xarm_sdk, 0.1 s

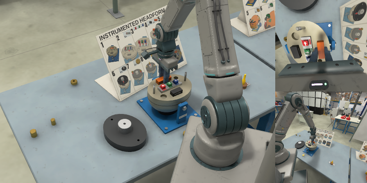R 317 -342 145, -1 0 -100, 75 -66 0, 21. Base. Camera 82 771 1079, 22 -71 -66, -95 -30 1
arm.set_servo_cartesian([316.5, -342.0, 145.3, -179.9, 0.4, 48.9])
arm.set_gripper_position(162)
base.move(0.0, 0.0, 0.0)

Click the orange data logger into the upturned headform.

arm.set_servo_cartesian([316.6, -342.1, 148.2, -179.7, 0.4, 48.9])
arm.set_gripper_position(0)
base.move(0.1, 0.0, 0.0)
